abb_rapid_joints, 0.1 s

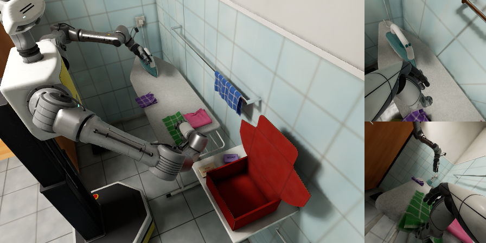R joints 53 43 -97 76 0 37 48, 565 -52 42, -1 47 -88, -3 88 47, 72, tips 11 7 134, 25 95 136, 7 94 135, -12 95 131. L joints 0 81 -13 117 68 -53 120, 571 483 232, 35 -71 -61, -35 -70 62, 26, tips 15 -30 134, 25 -71 136, 7 -72 135, -11 -72 131. Torso joints 897. Base. Camera 283 -881 999, 24 67 -70, 92 -39 -6
T_ROB_R: MoveAbsJ [52.7,43.5,-97.5,75.5,0.4,37.1,48.1], vmax, fine, tool0;
T_ROB_R: g_MoveTo 72.1;
T_ROB_R: Set_thumb [11.4,6.7,134.1];
T_ROB_R: Set_index [24.9,95.4,135.6];
T_ROB_R: Set_middle [6.8,94.5,135.1];
T_ROB_R: Set_ring [-11.6,94.8,131.5];
T_ROB_L: MoveAbsJ [0.3,81.4,-12.7,117.0,67.8,-53.0,120.1], vmax, fine, tool0;
T_ROB_L: g_MoveTo 25.6;
T_ROB_L: Set_thumb [15.1,-29.8,134.1];
T_ROB_L: Set_index [24.7,-71.4,135.6];
T_ROB_L: Set_middle [6.5,-71.7,135.2];
T_ROB_L: Set_ring [-11.2,-72.1,131.3];
Set_torso [897.1];
Set_base [0.0,0.0,0.0];

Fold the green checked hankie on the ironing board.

T_ROB_R: MoveAbsJ [53.0,43.8,-97.5,75.8,0.3,37.3,48.4], vmax, fine, tool0;
T_ROB_R: g_MoveTo 64.7;
T_ROB_R: Set_thumb [12.4,10.7,134.1];
T_ROB_R: Set_index [24.9,91.4,135.6];
T_ROB_R: Set_middle [6.8,89.5,135.1];
T_ROB_R: Set_ring [-11.6,89.8,131.5];
T_ROB_L: g_MoveTo 25.7;
T_ROB_L: Set_thumb [15.1,-29.6,134.1];
T_ROB_L: Set_index [24.7,-71.5,135.6];
T_ROB_L: Set_middle [6.5,-71.8,135.1];
T_ROB_L: Set_ring [-11.2,-72.2,131.3];
